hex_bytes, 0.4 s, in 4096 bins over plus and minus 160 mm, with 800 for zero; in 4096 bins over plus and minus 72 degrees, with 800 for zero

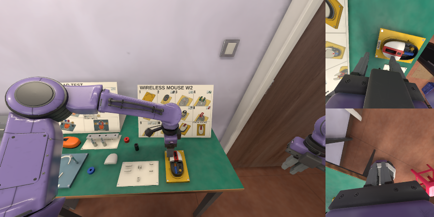R 481 424 198, 0 100 0, 64 0 -77, 12. L 30 459 304, 1 100 -2, 6 -2 -100, 60. Base. Camera 1336, 0 59 80, 100 0 0

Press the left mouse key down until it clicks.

800800800800800800E036537F66FA7FC8007205E5800800800
